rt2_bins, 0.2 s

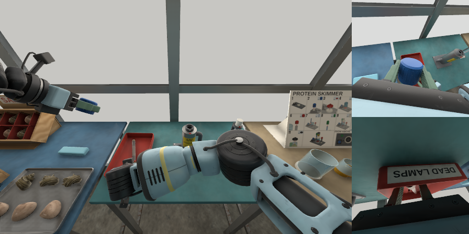R 493 198 23, 63 22 -74, -31 95 1, 37. L 540 302 301, 64 -27 -72, -39 -92 0, 49. Base. Head 2 36. Camera 210 3 504, 81 2 -59, 3 -100 0

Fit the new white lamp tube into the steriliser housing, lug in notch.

0 125 126 151 129 128 127 168 128 128 128 128 128 128 164 128 128 128 128 128
